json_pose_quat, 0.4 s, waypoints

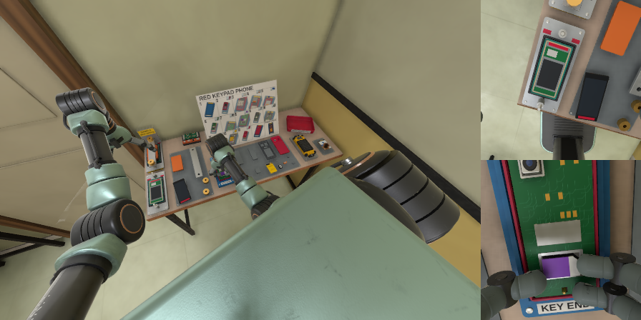R 488 -200 28, -1 -2 -100, -31 -95 2, 20, tips 0 -19 129, 12 19 131, -12 16 130. L 626 89 244, 0 0 -100, 0 -100 0, 126, tips 0 75 145, 12 -74 147, -12 -74 147. Base. Head -35 55. Camera 114 -41 735, 46 -32 -82, -57 -82 0
{"right": {"position": [0.488, -0.200, 0.028], "rotation": [0.011, 0.988, -0.156, -0.003], "gripper": 0.020, "thumb": [0.000, -0.019, 0.129], "index": [0.012, 0.019, 0.131], "middle": [-0.012, 0.016, 0.130]}, "left": {"position": [0.626, 0.089, 0.244], "rotation": [0.000, -1.000, -0.001, 0.001], "gripper": 0.126, "thumb": [0.000, 0.075, 0.145], "index": [0.012, -0.074, 0.147], "middle": [-0.012, -0.074, 0.147]}, "base": [0.000, 0.000, 0.000], "head": [-0.608, 0.966]}

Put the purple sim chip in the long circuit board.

{"right": {"position": [0.488, -0.200, 0.024], "gripper": 0.017, "thumb": [0.000, -0.017, 0.129], "index": [0.012, 0.018, 0.131]}, "left": {"rotation": [0.000, -1.000, 0.000, 0.001]}, "head": [-0.606, 0.965]}
